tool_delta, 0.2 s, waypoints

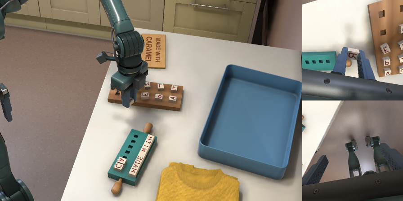R -326 796 680, 0 100 0, -80 0 -60, 110. L -26 1039 1006, 0 100 -1, 59 0 81, 21. Camera 1120, 3 72 70, 100 -4 0

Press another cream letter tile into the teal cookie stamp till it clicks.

R500500500 L478468501500501449490
